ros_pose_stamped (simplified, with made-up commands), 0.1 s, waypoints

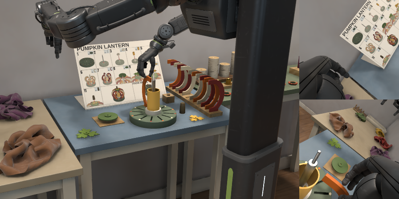R 475 -28 979, -8 3 -100, 27 96 1, 15, tips 12 25 104, 20 53 105, 5 53 105, -9 34 55, -18 33 50. L 574 334 1110, 0 0 -100, -82 57 0, 45, tips 13 0 104, 13 -79 105, 6 -37 62, -8 -34 55, -18 -32 50. Base. Camera -771 1034 1472, 71 -61 -35, -65 -76 1
right_pose: {position: {x: 0.4747, y: -0.0283, z: 0.9788}, orientation: {x: -0.137, y: -0.990, z: -0.009, w: 0.043}}
right_gripper: {position: 0.0151}
right_thumb: {thumb_x: 0.0125, thumb_y: 0.0254, thumb_z: 0.1045}
right_index: {index_x: 0.0196, index_y: 0.0531, index_z: 0.1053}
right_middle: {middle_x: 0.0055, middle_y: 0.0531, middle_z: 0.1049}
right_ring: {ring_x: -0.0085, ring_y: 0.0343, ring_z: 0.0547}
right_little: {little_x: -0.0182, little_y: 0.0326, little_z: 0.0497}
left_pose: {position: {x: 0.5739, y: 0.3343, z: 1.1105}, orientation: {x: 0.462, y: -0.887, z: 0.002, w: 0.000}}
left_gripper: {position: 0.0454}
left_thumb: {thumb_x: 0.0130, thumb_y: 0.0004, thumb_z: 0.1044}
left_index: {index_x: 0.0126, index_y: -0.0786, index_z: 0.1055}
left_middle: {middle_x: 0.0056, middle_y: -0.0366, middle_z: 0.0625}
left_ring: {ring_x: -0.0080, ring_y: -0.0337, ring_z: 0.0553}
left_little: {little_x: -0.0177, little_y: -0.0324, little_z: 0.0496}
base: {forward: 0.0000, left: 0.0000, turn_left: 0.000}

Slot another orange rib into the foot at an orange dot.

right_pose: {position: {x: 0.4588, y: -0.0500, z: 0.9987}, orientation: {x: -0.093, y: -0.995, z: -0.005, w: 0.039}}
right_gripper: {position: 0.0112}
right_thumb: {thumb_x: 0.0126, thumb_y: 0.0269, thumb_z: 0.1044}
right_index: {index_x: 0.0196, index_y: 0.0512, index_z: 0.1048}
right_middle: {middle_x: 0.0055, middle_y: 0.0511, middle_z: 0.1044}
right_ring: {ring_x: -0.0085, ring_y: 0.0343, ring_z: 0.0558}
right_little: {little_x: -0.0176, little_y: 0.0326, little_z: 0.0488}
left_pose: {position: {x: 0.5740, y: 0.3346, z: 1.1104}, orientation: {x: 0.462, y: -0.887, z: 0.002, w: 0.000}}
left_gripper: {position: 0.0448}
left_thumb: {thumb_x: 0.0130, thumb_y: 0.0003, thumb_z: 0.1045}
left_index: {index_x: 0.0126, index_y: -0.0785, index_z: 0.1054}
left_middle: {middle_x: 0.0056, middle_y: -0.0366, middle_z: 0.0626}
left_ring: {ring_x: -0.0081, ring_y: -0.0343, ring_z: 0.0545}
left_little: {little_x: -0.0173, little_y: -0.0325, little_z: 0.0488}
